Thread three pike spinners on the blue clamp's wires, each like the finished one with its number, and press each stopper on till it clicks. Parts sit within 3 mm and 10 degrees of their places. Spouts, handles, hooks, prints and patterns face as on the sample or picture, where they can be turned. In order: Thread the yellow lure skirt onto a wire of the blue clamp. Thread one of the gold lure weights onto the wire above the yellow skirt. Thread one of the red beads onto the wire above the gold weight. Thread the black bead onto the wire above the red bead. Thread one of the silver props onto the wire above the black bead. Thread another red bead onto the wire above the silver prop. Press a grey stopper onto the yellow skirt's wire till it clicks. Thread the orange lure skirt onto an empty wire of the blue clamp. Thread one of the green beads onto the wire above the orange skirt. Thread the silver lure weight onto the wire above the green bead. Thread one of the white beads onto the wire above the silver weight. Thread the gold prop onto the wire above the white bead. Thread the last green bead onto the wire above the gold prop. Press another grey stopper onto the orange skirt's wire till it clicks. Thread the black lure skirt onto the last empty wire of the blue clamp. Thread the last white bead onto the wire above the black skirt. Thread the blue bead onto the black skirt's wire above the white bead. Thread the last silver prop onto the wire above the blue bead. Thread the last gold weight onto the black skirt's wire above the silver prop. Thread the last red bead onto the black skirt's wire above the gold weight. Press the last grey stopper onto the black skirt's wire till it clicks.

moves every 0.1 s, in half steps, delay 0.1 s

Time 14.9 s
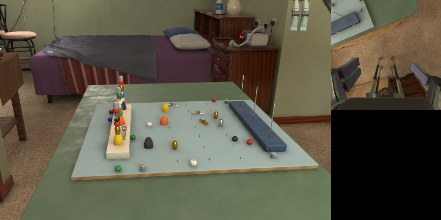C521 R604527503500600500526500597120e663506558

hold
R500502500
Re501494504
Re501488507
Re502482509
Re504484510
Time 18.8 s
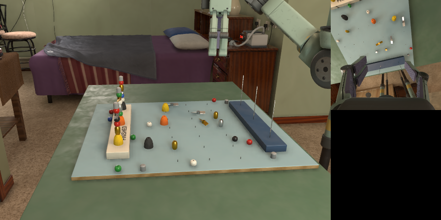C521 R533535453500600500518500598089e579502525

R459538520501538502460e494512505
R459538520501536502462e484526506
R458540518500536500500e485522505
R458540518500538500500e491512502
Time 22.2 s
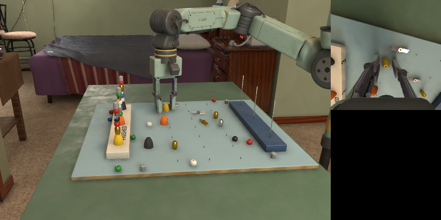C521 R499580468500600500594500533028e568521527

hold
hold
hold
hold
R502488499
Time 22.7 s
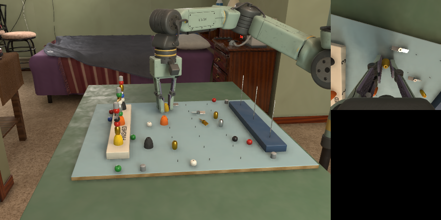C521 R499579468500600500594500533019e568521527

R506474495500496500500
R523460480500486500500
R541454467500476500500
R553454457500468500500
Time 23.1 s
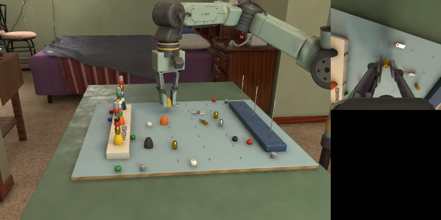C521 R501575466500600500593500537019e568519526

R559456449500464500500
R562460446500462497500
R562464446500464497500
R562468446499464498500
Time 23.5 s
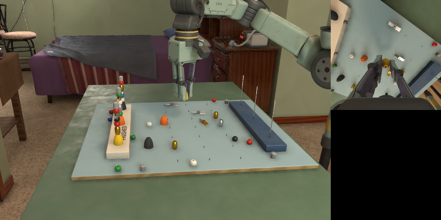C521 R513565456499600500581500559019e570515526

R560468448500462500500
R560470448499462498500
R561470445499462498500
R561474445499464498500
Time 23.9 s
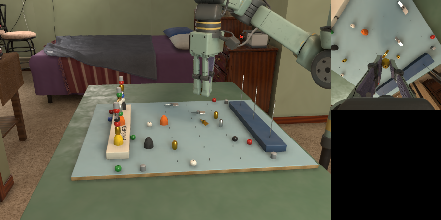C521 R527558444499600500560501580019e569512523

R560474448502464499500
R562476446502462499500e479484473
R562476446499462498500e479484470
R560478448499464498500
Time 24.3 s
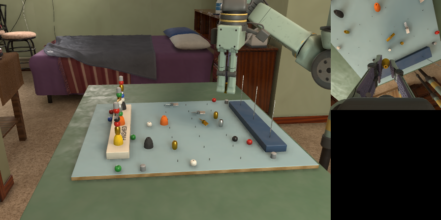C521 R538553434499600501539500592019e565510518

R560480448499464498500
R562482446499462498500
R560486448500462500500
R553490454500468500500
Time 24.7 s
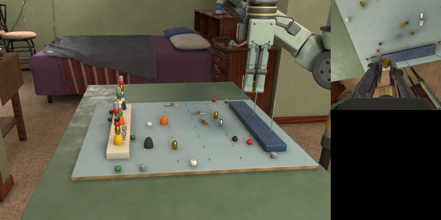C521 R553548422500600500510500600019e559507511

R544496462499474498500
R530502474499482498500
R520506483499488498500e477512480
R511508491e476522484
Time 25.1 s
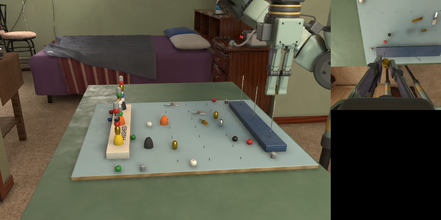C521 R561548415499600500493500600019e555505503

R505508496500498500500e478524490
R502506499
hold
hold
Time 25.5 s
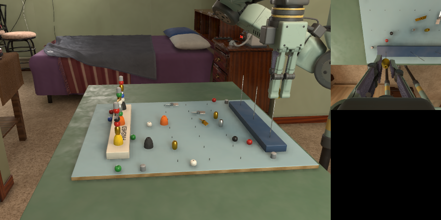C521 R562549414500600500491500600019e551509501

hold
R498502501
R498504501
R500508500
R500510500
R500510500
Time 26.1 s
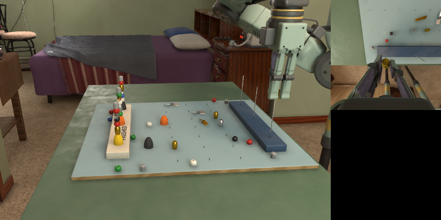C521 R562550414500600500491500600019e551509501

R500510500
R500508500
hold
hold
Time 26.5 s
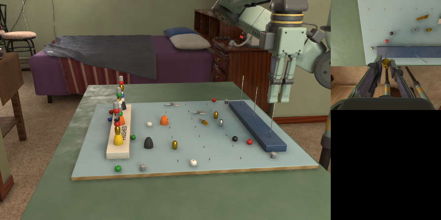C521 R562552414500600500491500600019e550510501

hold
R500518500
R500538500502498499500
R500560500
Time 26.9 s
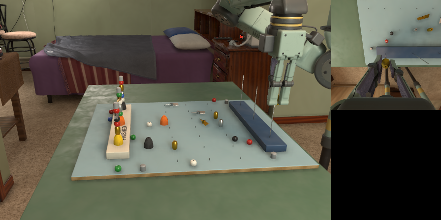C521 R562555414500600500491500600019e550511501

R500570500
R501570502
R501564502
R500544500
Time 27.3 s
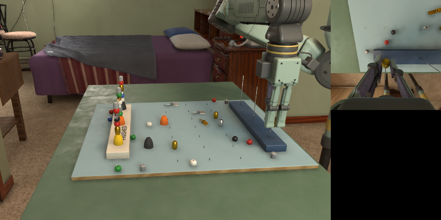C521 R562569414500600501490499599019e548516502

R500528500
R502514499
R500508500498500501513
R500504500
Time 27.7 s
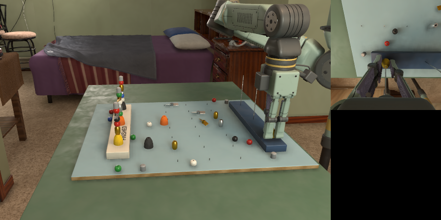C521 R562574414500600500490500600019e547519502

hold
hold
hold
hold
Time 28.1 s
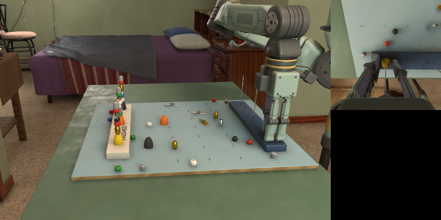C521 R562575414500600500490500600032e547520503

R500480500
R497460500500500500496
R486454499
R470460496
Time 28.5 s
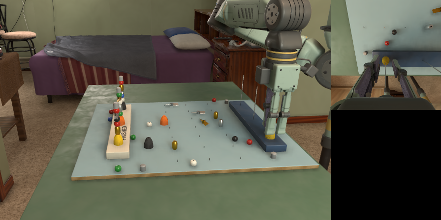C521 R562570414500600500490500599030e547518503

R441468493e500492494
R414478490e496498490
R397488488
R396496487500500500500
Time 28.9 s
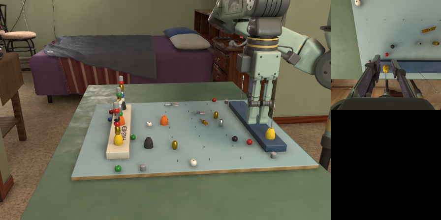C521 R548563412500600500490500600028e547517502

R395502488
R392506488
R395512488
R396516487
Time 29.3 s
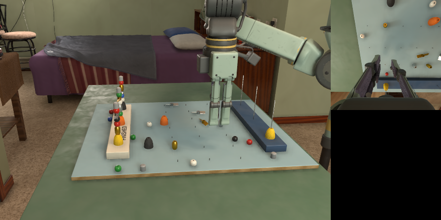C521 R526564410501600500490500600028e544520497

R409522489
R423526490
R447524493
R468522493
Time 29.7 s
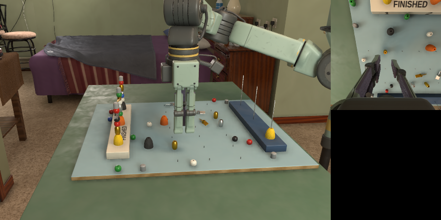C521 R509568408501600500490500600028e539524491

R486516496
R494510500
R498506501
hold
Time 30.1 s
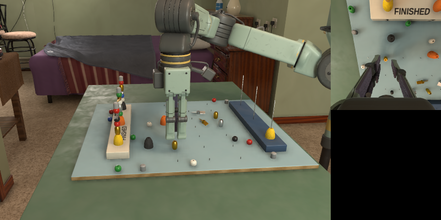C521 R505571407500600500490500600028e538526490

hold
hold
R500516497
R500532497
R502536499
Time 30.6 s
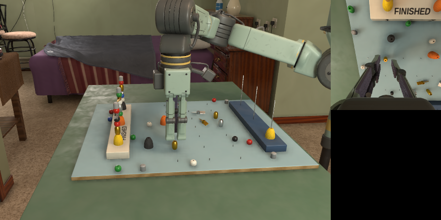C521 R505572407500600500490500600028e538526490

R500528500
R500518500
R500510500
R500504500
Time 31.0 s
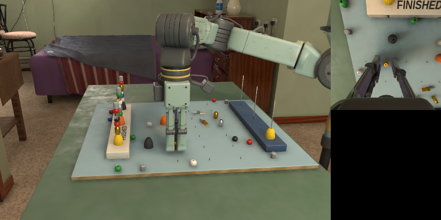C521 R505579407500600500490500600028e538529490

hold
R500500500500500500480
R500502500
hold
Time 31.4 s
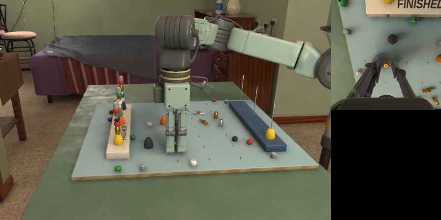C521 R505579407500600500490500600026e538529490

hold
hold
hold
hold
R500500500500500500497
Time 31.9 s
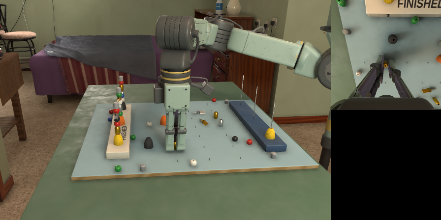C521 R505579407500600500490500600010e538530490

hold
hold
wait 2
R503486500
R508470501
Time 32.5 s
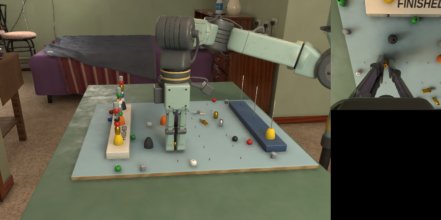C521 R505579407500600500490500600010e538530490

R530452504
R551440506
R572436509
R586438510
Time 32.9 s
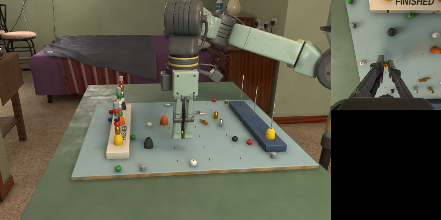C521 R510571408500600500490500600010e539525492

R591446511
R594448511
R594452511
R597454511e524464516
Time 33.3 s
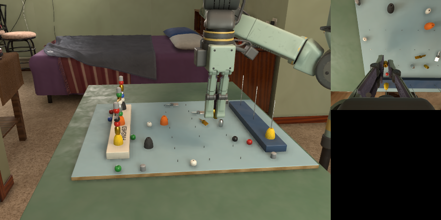C521 R529559410499600500490500600010e544518497

R598458513e525464513
R600462511e523466512
R589472511
R576482508
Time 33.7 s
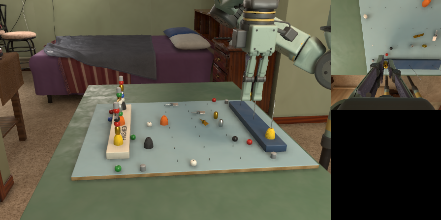C521 R549550412499600500490500600010e549511500

R553494507
R534504502
R515508503
R507508499
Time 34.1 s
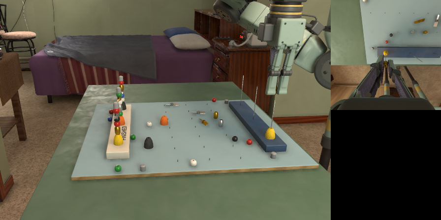C521 R561548414499600500490500600010e551508501

hold
R500502500
hold
hold
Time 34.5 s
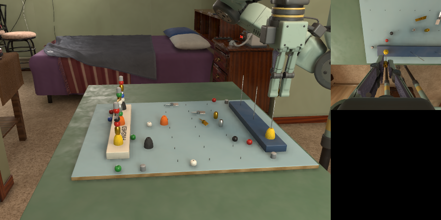C521 R562549414500600500490500600010e551508501

hold
R500504500
R500508500
R500510500
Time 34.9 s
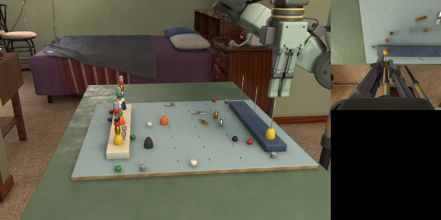C521 R562550414500600500490500600010e551508501

R500510500
R500510500
R500510500
hold
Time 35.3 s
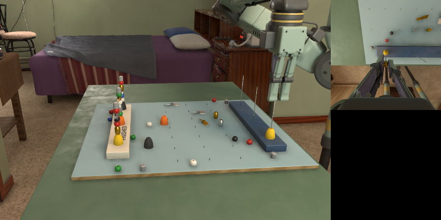C521 R562552414500600500490500600010e551509501

hold
hold
R500514500
R500530500
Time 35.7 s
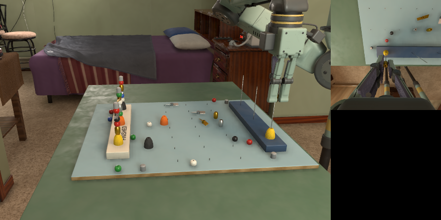C521 R562552414500600500490500600010e551510501

R500548500
R498556501
R501554502e495516507
R500542500
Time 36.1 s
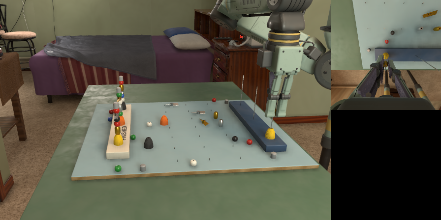C521 R562563414500600500490500600010e549513502

R500528500
R500518500
R500510500
R500506500500500500513
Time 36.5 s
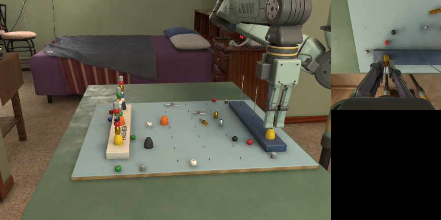C521 R562568414500600500490500600010e548515503

hold
hold
hold
hold
